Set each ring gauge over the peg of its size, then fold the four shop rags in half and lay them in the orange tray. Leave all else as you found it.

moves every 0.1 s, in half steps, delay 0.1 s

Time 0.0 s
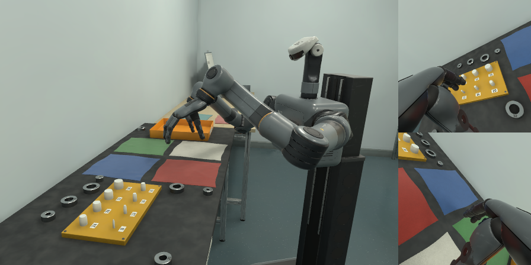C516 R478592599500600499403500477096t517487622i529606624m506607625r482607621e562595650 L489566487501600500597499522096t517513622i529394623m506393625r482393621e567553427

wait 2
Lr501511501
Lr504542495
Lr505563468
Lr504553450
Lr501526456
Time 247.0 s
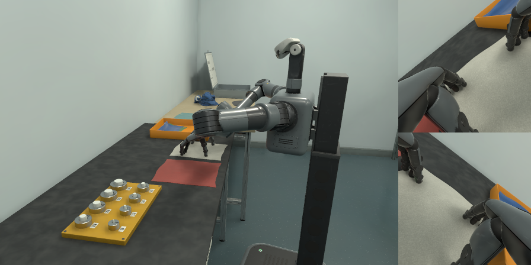C516 R506620639496600494401497515096t518488622i529601625m506602625r482602621e597551699 L496621597499600507596503471095t518510622i528400625m506398624r482397621e506556497

R491510505t500509502m500499500r501494500 L490506501t499492502m500502501r501506500
R491510505t500519504i500495502m500498501 L488508501t499485503i500505502m500504501e498496501
R491510507t500529505i499489503m500495501 L490508501t500476502i499510502m500505500r500504500e498496501
R491510507t500532504i499486503m500495501 L488508501t501467501i499515502m500507500e498496501
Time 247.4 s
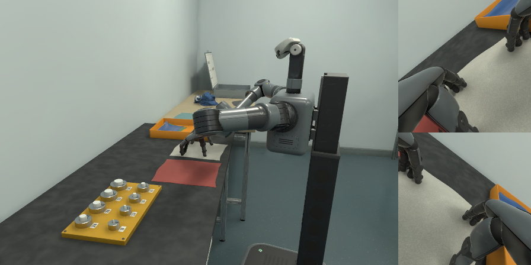C516 R504620639495600494401496515088t518493623i528598626m506598625r483596621e596551699 L495620597499600508596503471089t517507623i528402626m506401625r483403621e506556497

R490510507 L486510502t501469501e498500501
R485512506t500526501 L484510500t501472500i500508500m500506500r500502500e499502498
R483514507t501523499i500497499m500498499r500499500 L482512501t501475498i500506499m500505500r500504500
R484514509t501520500i500499499 L480512501t500508499i501487498m500501500r500501500
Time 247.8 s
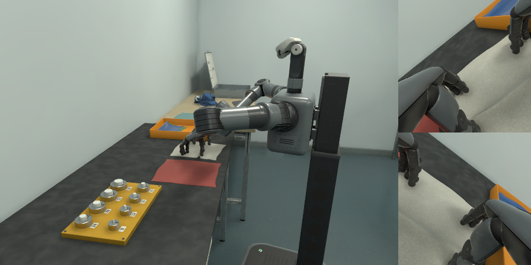C516 R504620639496600493401497515070t517503626i527585628m506593625r483596621e596551699 L495620597501600507596502471063t517492625i527416627m506408625r483405621e506554498

R484514509t501520500m500499500r500498500 L480514503i501490498m500504500r500505500
R483514507t501519499i500500499m500499500r500497500 L480512503t500510499i500496498m500505500r500505500
R484514509t500491498i501513497m500498500r500498500 L488512501i499506499
R486514508i501508498m500495500r501494500 L492512500t500498500i500498500m500501500r500504500
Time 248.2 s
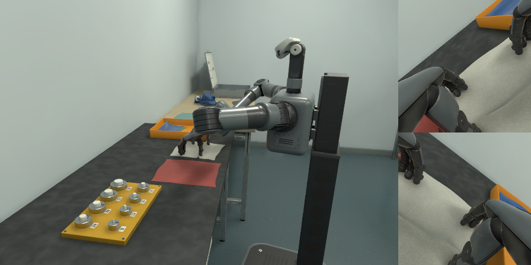C516 R503620640497600493401498515069t517502625i527584627m506591625r483593621e595551699 L492620598500600507596502471071t517499624i527410625m506413625r484411621e506554498

R488512508i500500498m500495500r501490500 L492512500t500484500i500503500m500504499r500505500
R491512507i499491499m500495500r501493500 L491510498t500473499i499509500m500506499
R491512507i499489500m500495500r500495500 L489510499t501468498i499513500m500507499
R491512507i499495500m500495500r500495500 L485510500t501469498i499510500m500508500r500503500
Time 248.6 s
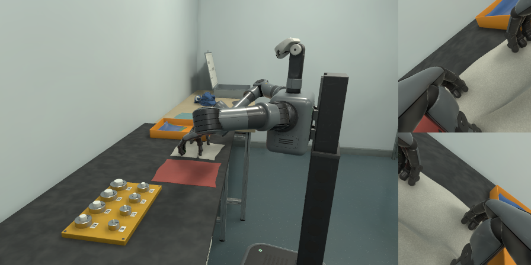C516 R501620640496600494401497515075t518493623i527585624m506585624r484585621e594551698 L492620598501600507596501471062t517496624i527417625m506418624r484415621e506554498

R491512505i499495500m500495500 L484512500t501470496i499510499m500509500r501507500
R491512507i500495500m500495500r500495500 L484512500t501475495i499510498m500510499r501511500
R491510507m500495500r500495500 L484512500t499504500i500501500m500501501r500503500
R491510507i500495500m500495500r500495500 L484510502t499500500i500504500m500500501r500505500
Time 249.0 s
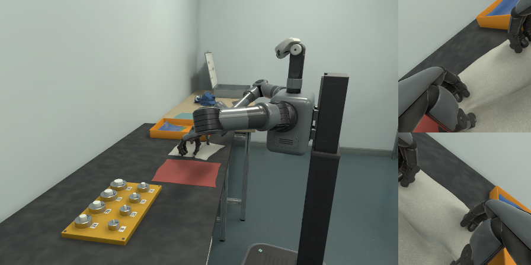C516 R499620641495600494401496515073t518489622i526578625m506581624r485579621e593552698 L490621598500600507596502471026t518471622i526429624m506429623r485424621e506554498

R491510507i500495500m500496501r500495500 L488508501t500497500i499507499m500501501r501508500
R494510508i500495500m500496501r500495500 L494510500t500489498i499511498r501510500
R494510508i500495500m500496501r500495500 L492510500t501481495i499512497m500506498r501508500
R492512508499502498500i500495500m500495500r500495500 L488510501t501480495i499509498m500507499r500505500
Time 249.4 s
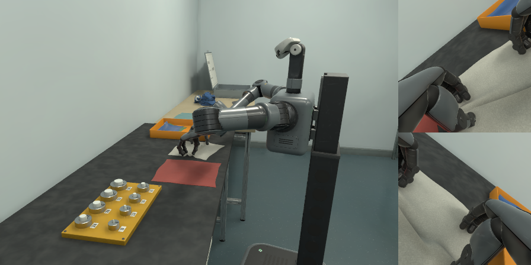C516 R498620641495600494401496515069t517489622i526572625m506576625r485573621e593552698 L489620598500600508596503471023t518472622i525437623m506429624r486432621e506555498

R492512508i500496500m500495500r500495500 L490510501t501485496i499508498m500507499r500504500
R494512508i500495500m500496500r500495500 L492508500m500506500r500503500
R494510508m500496501r500496500 L491508498t500493498i500506499m500505500r500503500
R492510508i500495500m500494501r500495500 L489508499t500491497i499507499m500506500r500504500
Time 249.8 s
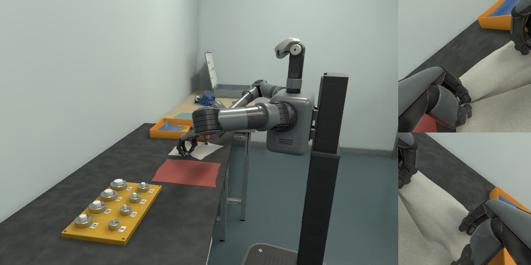C516 R497620641495600494401496515063t517489622i525567625m506571624r486567621e592552698 L487621599499600508596503471004t519460620i524443622m506436623r486438621e506555498

R492512508m500496501 L490508501t501490496i499507498m500505499r500504500
R492512508i500495500m500496500r500495500 L489508499t501487496i499508498m500505499r500504500
R494512508m500495500 L487510499t501486495i499509497m500505499r500503500
R492512508i500495500r500495500 L485510500t501486495r500503500
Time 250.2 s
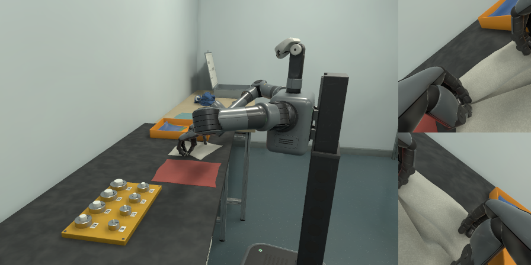C516 R496620641495600494401496515058t517490622i525562625m506566624r486562621e591552698 L486621599499600508596503471001t518460620i524444623m506441623r486442621e506555498

R492512508m500496501 L485510500t501483494i499510497m500505499r500503500
R492512508i500495500m500496501r500495500 L485510500i499510496
R492512508i499494500m500496501r500495500 L485510500t501482493i499511496m500505499r500502500
R492512508i499494500m500496500r500495500 L484512500t502481492i499512495m500505498r500502500
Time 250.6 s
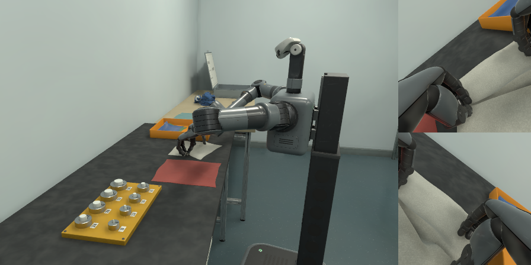C516 R495620642495600493401496515052t517490622i524557625m506561624r487557621e591552697 L486620599500600508596503471000t518461621i524445623m506443623r487445621e506555498

Ri499494499m500495500r500495500 Lm500505498r500502500
Ri499494499r500495500 Lt502480492m500505498
Rt500508502i500497499m500500501r500497500 Lr500501500
Rt500518503i499493497m500498499r500498500
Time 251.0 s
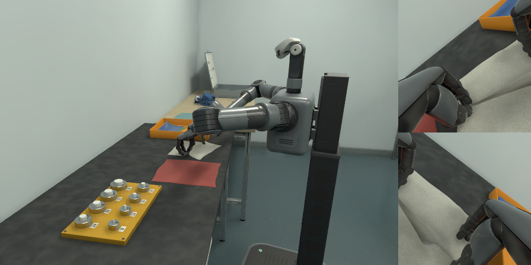C516 R494620642495600493401496515047t517491623i524550625m506558624r487551621e590552697 L485620599500600508596503471000t518461622i524446623m506444623r487447621e506555499

Rt500529503i499489495m500495498 Lr500501500
Rt500533502i499489495m500493497 Li499513495
Rt500531501 Lm500505498
hold
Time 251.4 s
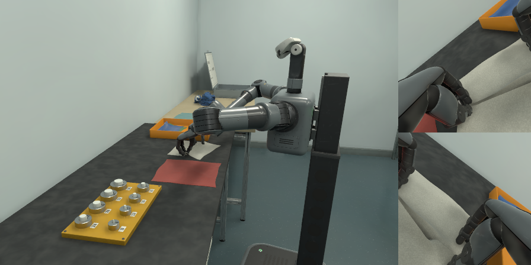C516 R495620642496600493401497515027t517502625i523539619m506553622r487550621e590552697 L485620599499600508596503471000t518460622i524445624m506444623r487448621e506555499

Lt502480492
Rr500499500 Lr500501500
R489514505 L491512498m500505498
Lt502479491i499514494
Rt502531495i500497499m500491499r500498500
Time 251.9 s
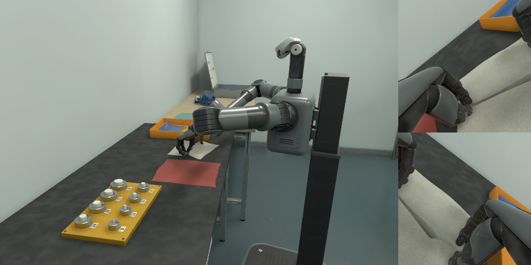C516 R495620642497600493401498516020t517507625i523537619m506551622r487549621e590552697 L485620599499600508596503471000t518460622i524445624m506444624r487449621e506555499

R491514507t502535492m500489499 Lm500506497
Rm500490499
Rt502523493
Rt502517495
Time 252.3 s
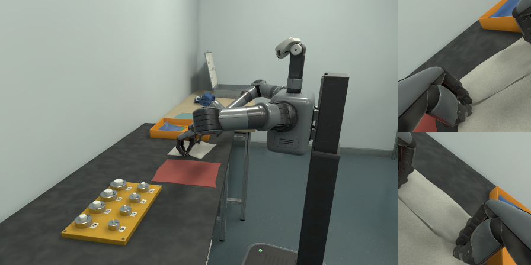C516 R495620642497600493401498515000t517525623i523537619m506543622r487547621e590552697 L485620599499600508596503471000t518460622i524445624m506444624r487449621e506555499

hold
Rt501515496
Rt501515497i500498499m500498499r500502500 Lt502481493i499513495m500505498
R497512505t500512499i501507502m500504500r500505500 L495512497t501490497i499507498m500502499r500497500
R499512504t500507501i501515504m500511501r499510500 L497512497t499502501i500498500m500497501r499492500
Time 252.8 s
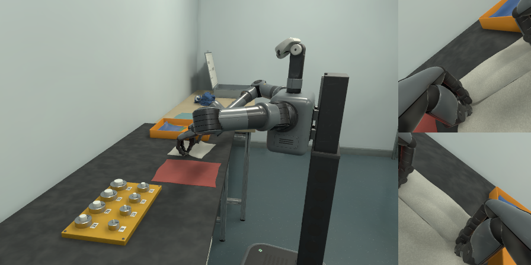C516 R494620642496600493401497515000t517528622i523538620m506543623r487547621e590552697 L485620599499600508596503471000t518460622i524445624m506444624r487449621e506555499

R501512504t500505501i502518504m500511501r499508500 L497514497t499507501i500495500m500496500
R501512504t500503501i502517503m500513501r499510500e505498503 L499514498t499510501i501492500m500494500r499491500
R501514504i501512501m500511501r499508500e499498498 L501512498t499512502i501492500m500493501
R502514501t499501501i501508501m500508501r499507500 L503510497t498514502m500492501r500495500
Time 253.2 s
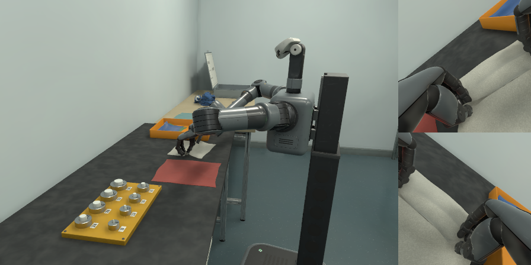C516 R495620642496600493401497515008t517531623i524556624m506555624r487557621e591551697 L485620599499600508596503471003t518461622i525441624m506442623r486441621e506555498

R504514501t499499500i501506500m500506500r500505500 L505510496t498515502m500491501r500496500
R504514501t499496500i500505500m500504500r500504500 L505510496t498517502i500497501m500489502r500495500
R504514501t499493500i500504500m500504500r500504500 L505510496t498518502i500497500m500490501
R506512500t499492500 L505510496t498520502i500495500m500490501r500495500
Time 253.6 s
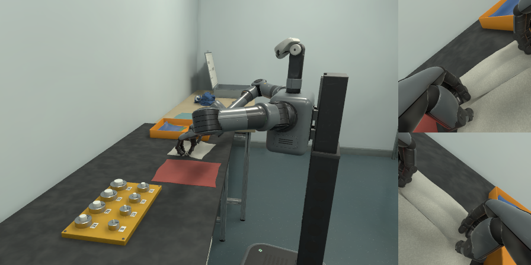C516 R496620642496600493401497515015t517533623i525564624m506564624r486565621e591551698 L486620599499600508596504471016t517467622i525435624m506434624r486435621e506555498

R506512500t499488501i500504500m500504500r500504500 L507510496t499520502m500491501
R508510500t499485501i500504500m500505500r500504500 L510510497t499522501i500495500m500492501r500495500
R510510499t499483502i500505500m500507501r500505500 L512512497t499521501
R510510499t499481502i500504500m500508501r500504500 L512512497t499523500i500496500m500494500r500496500
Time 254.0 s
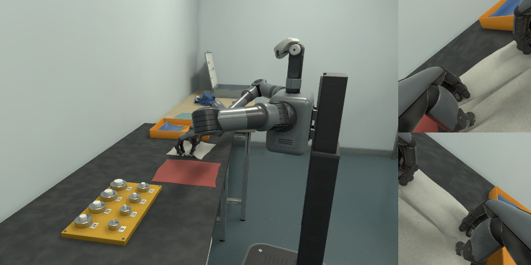C516 R497620642495600494401496516021t517531622i526569624m506568624r485569621e592551698 L486620599499600508596503471031t517475623i526430625m506425625r485430621e506555498

R510510499t499479501i500504500m500508501r500504500 L512512497t499521500m500496500r500497500
R510510499t499477501i500504500m500509501r500504500 L512512497t499523500i500496500m500495500r500496500
R512510499t499477500i500504500m500508500r500504500 L511512495t499515501i500501500r500498500
R512510499t499477500i500505500m500508500r500505500 L513512494t500515500i500501500m500497500
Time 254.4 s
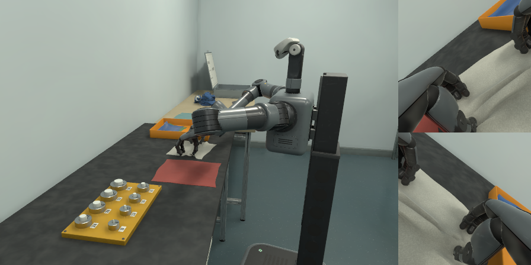C516 R498620642495600494401496516036t517522622i526574625m506576625r485574621e593551698 L488620599499600508596503471044t517484623i526426625m506419625r485425621e506555498

R512510499t499479500 L513512496t500506501i500499500m500500499r500497500
R512510499t499479499i500505500m500502500r500505500 L513512496m500501500
R512512499t498482499m500499500 L513512496t500506501i500495500r500496500
R512512499t498482499i500505500m500501500r500505500 L512512497i501492500m500499500r499494500
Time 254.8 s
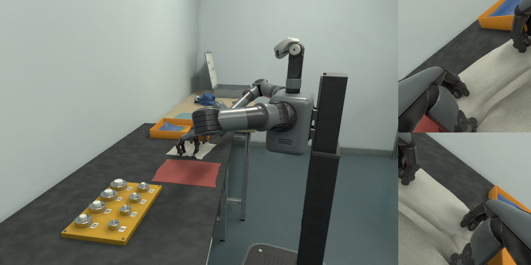C516 R499620641495600494401496516055t518510623i526579625m506583624r485579621e594551698 L489620598499600508596503471044t517482623i526425625m506418624r485422621e506555497

R512512499 L512512497i501492500m500498500
Lt499513501r500496500
R510512499t498488498 L510512499t499516501
Rt498489498 Lt499519500
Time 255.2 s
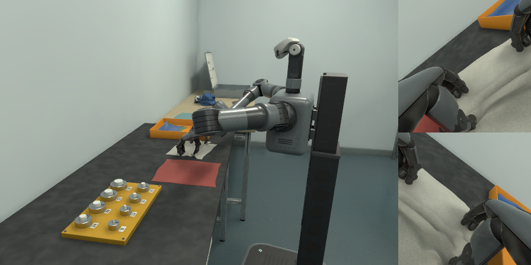C516 R500620641496600493401497516063t517504624i527583625m506584624r484584621e594551698 L490620598499600508596503471046t518479623i527417625m506416624r484417621e507555497

Rt499491499 Lt499521500
Rt499493499 L508512498t499523500
Rt499494499 Lt499523500
Rt499496499 Lt499522499
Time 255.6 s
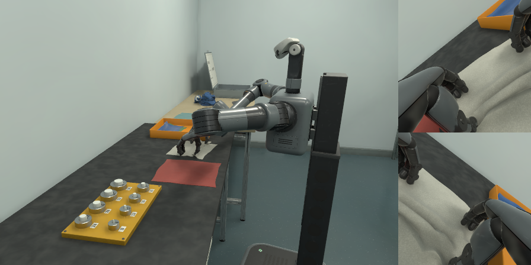C516 R500620641496600493401497516063t517504623i527584625m506584624r484584621e594551698 L490620598499600508596503471051t517483623i527416625m506416624r484416621e506555497

Rt499497499 Lt499522499
Rt499499499 Lt498521498
Rt500504501i500496500m500498500r500496500
Rt500513502i499491500m500495500r501494500
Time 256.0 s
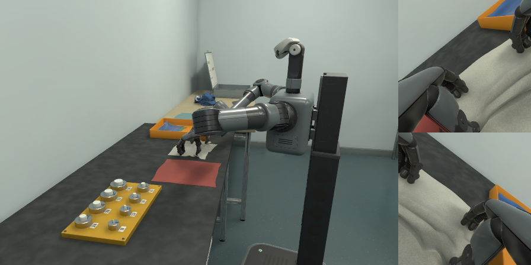C516 R501620641496600493401497516062t517505622i527584625m506585624r484584621e595551699 L490620598499600508596503471058t517491624i527416625m506416624r484416621e506555497

Rt501520500i499488499m500493499r501494500
Rm500493499r500495500 Lt499511498
Rt500500499i501508500m500504500r500505500 Lt499508498
Rt500498500 Lt499506499
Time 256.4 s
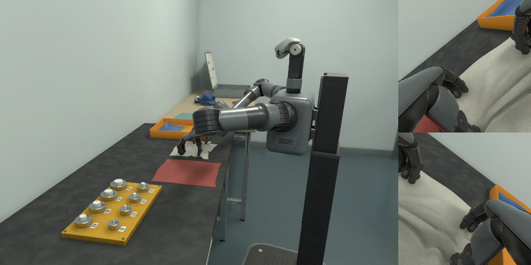C516 R502620641497600493401498516047t517512624i526572624m506578624r485578621e595550699 L491620598499600508596503471064t517497623i527416625m506416624r484416621e506555497

Rt500497500 L501512498t499503499
R497510503 Lt500495501i500505500m500502500r500504500
Rr500501500 Lt500483501i499511499m500505499r501506500
R499508502499500498500 L499510498499500496500t501473500i499515499m500509499
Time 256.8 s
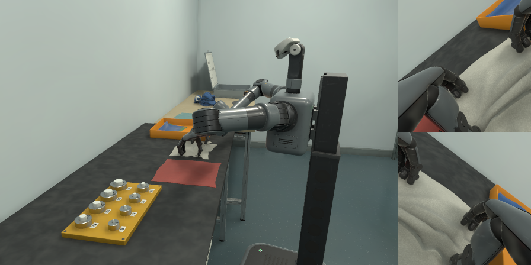C516 R501620641496600493401497516059t517509623i527583624m506584624r484584621e594551698 L491620598500600508596502471062t517495623i527419625m506417624r484418621e506555497

R499508502500500494500t499500501 L496508499498500494500t501476499i499512499m500508499r500505500
R497504503499500490500 L492506500496500493500t501482499m500506500r501506500
R495502504498500486500 L492504500495500489500t500491499i500504500m500507500r501510500e497484505
R497502503498500484500t500501500m500500501 L494502500496500487500t499500500i500503500m500507501r501511500
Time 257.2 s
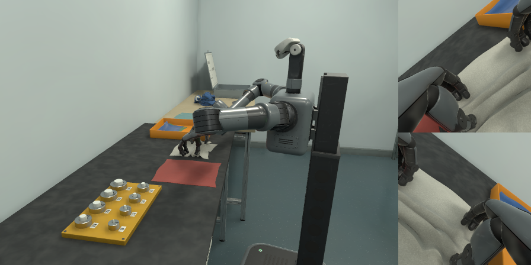C516 R501620641500600493401501515058t517509624i527584624m506584624r484584621e593550698 L491620598504600506596498471030t518475623i525432624m506425623r485424621e506555497

R496500501498500484500 L496500499496500487500t499503500m500506501r501509500
R492502502 L494502500497500490500t499505501i500495501m500501501r500504500
R488502501498502494500m500502501 L487502499498498494500t500510501i501487501m500493501r499490500
R486504502m500504502 L485502500t500514501i502483501m500483501r498482500
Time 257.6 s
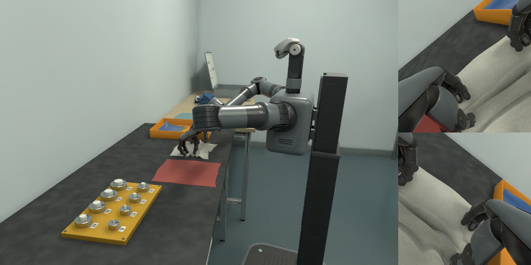C516 R500619641509599492402510515056t517510624i527584624m506581624r484584621e590548697 L490620598512599504595489471028t517476623i525434624m506430624r486435621e506552498

R488504501499500498500 L490502501499500498500t500512500i501487500m500480500
Rm500507502 L494504500m500481500r499490500
R496504501m500509502 Lm500484500
R498502501m500510502 L498502501
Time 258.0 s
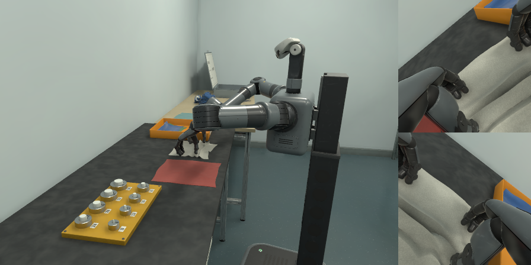C516 R498619641510599491402512516055t517510624i527584624m506579624r484584621e588548696 L488619598514599503595488471056t517489624i527417625m506417623r484418621e506552499

Rm500510501 Lm500490501
Rm500510501
R496504501m500510501 Lm500495501
Rm500509501 Lm500496502
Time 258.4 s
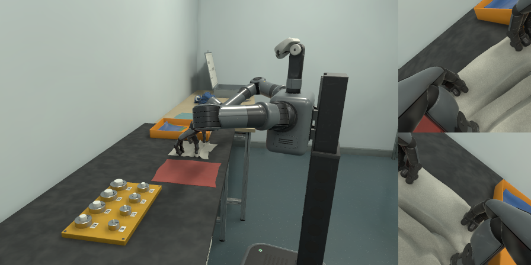C516 R498619641510599491402511516057t517510624i527584624m506583625r484584621e589548696 L489619598513599503595488471060t517491623i527416624m506411623r484416621e506551499

Rm500509501 Lm500497502
R492506502 L492506502m500498502
R488508501 L488508501m500498501
R484508502 L484510500m500498501
R482508501 L480510501
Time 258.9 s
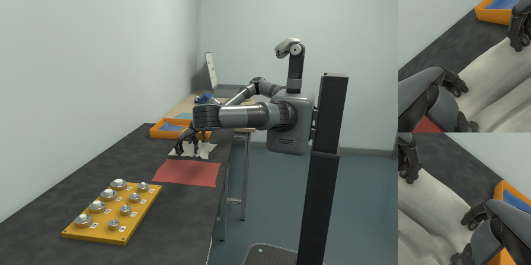C516 R498619641510599491402511516057t517510624i527584624m506584625r484584621e588548696 L488619598513599504595489471059t517491623i527416624m506415625r484416621e506552499

R478508502 L477508500m500495502
R476508503m500510501 L475508499
R476508503 L475508499m500491502
R476508503 L475508501m500489502
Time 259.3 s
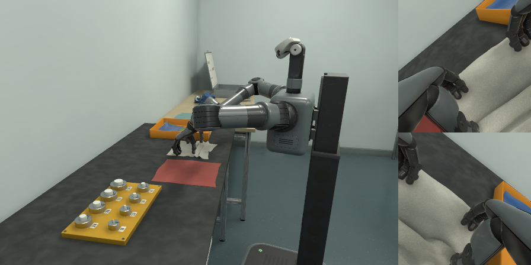C516 R494619641510599492402511516057t517510624i527584624m506583624r484584621e585548695 L484619598513599504595488471056t517491623i527416624m506420624r484416621e506552499

R478508502m500511501 L475508501m500488502
R476508503 L475508501m500487501
R476508503m500511501 L473508499m500486501
R476508503m500511501 L473508499m500486501
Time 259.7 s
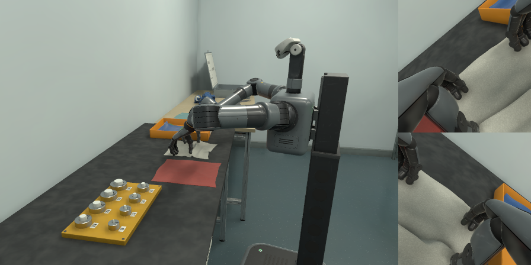C516 R490619642510599492402511516057t517510624i527584624m506583624r484584621e582549694 L481619599513599503595488471056t517491623i527416624m506420624r484416621e505552500

R478508502 L475508501m500486501
R478508502 L475508501
R478508502 L475508501
R476508503 L475508499
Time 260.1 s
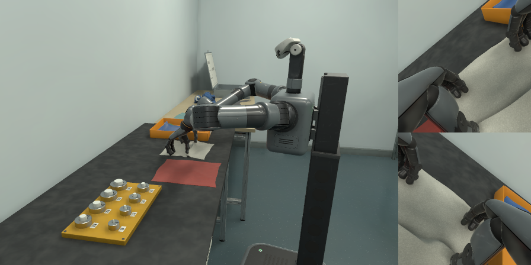C516 R486619642510599492402511516057t517510624i527584624m506584624r484584621e579550692 L476619599513599503595488471058t517491623i527416624m506415624r484416621e505552500

R478508502 L475508501
R480508501 L477508500m500489502
R482508501 L481508499m500490502
R486508502 L485510500
